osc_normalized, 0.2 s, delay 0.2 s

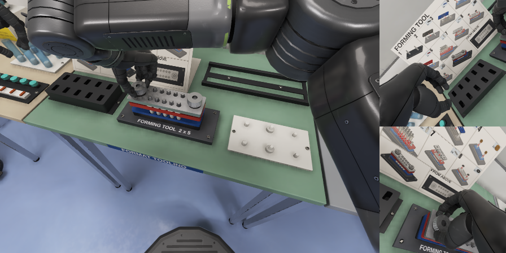R 495 129 98, 0 0 -100, 90 -43 0, 26, tips 12 22 124, 25 61 125, 5 65 126, -10 43 56, -22 42 51. L 530 392 181, 7 -4 -100, -84 53 -8, 18, tips 15 -30 125, 24 -63 126, 6 -63 125, -10 -40 66, -21 -39 60. Camera 160 3 396, 58 -1 -82, 0 -100 0

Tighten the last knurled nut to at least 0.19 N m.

[0.001, 0.002, 0.003, 0.000, 0.000, 0.000, 0.33, 0.000, -0.016, 0.002, 0.002, 0.017, 0.002, 0.000, 0.015, 0.003, 0.000, 0.000, 0.000, 0.000, 0.000, 0.000, 0.000, 0.000, 0.000, 0.000, 0.000, 0.000, 0.62, 0.000, 0.000, 0.000, 0.000, 0.000, 0.000, 0.000, 0.000, 0.000, 0.000, 0.000, 0.000, 0.000, 0.000, 0.000]
